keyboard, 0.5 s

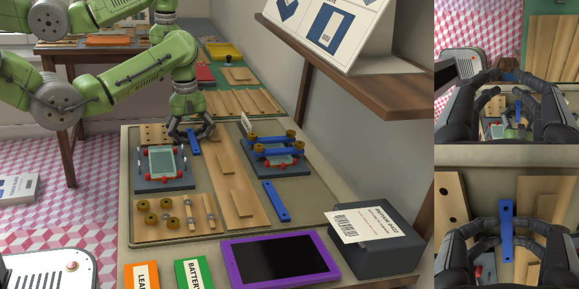R -42 506 851, 12 99 3, 97 -12 21, 16, tips 18 -16 130, 18 16 130, -18 16 130, -18 -16 130. L -130 391 1038, 0 100 0, 99 0 17, 21, tips 19 19 147, 18 -18 146, -18 -18 146, -18 18 146. Base. Camera 512, 3 52 85, 100 -5 0

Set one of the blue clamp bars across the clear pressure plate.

R> a5 r27 s13 k1 q7 x16 thumb 0 2 -1 index 0 -3 -2 middle 0 -2 -1 ring 0 3 -2
